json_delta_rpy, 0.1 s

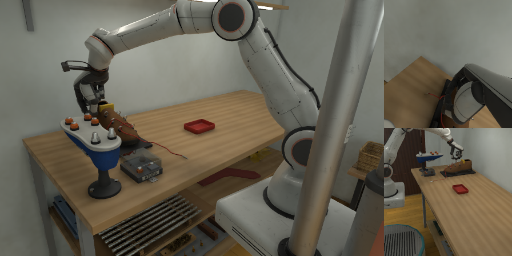R 705 367 108, -1 -2 -100, 99 11 -2, 0, tips 25 56 155, 27 74 157, 9 63 92, -14 60 82, -31 58 74. Base. Camera -253 597 445, 75 -55 -37, -58 -82 4

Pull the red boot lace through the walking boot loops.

{"arm": {"position": {"x": -3.2, "y": 1.4, "z": -4.3}, "rotation": {"roll": 0.5, "pitch": -0.3, "yaw": 1.6}}}
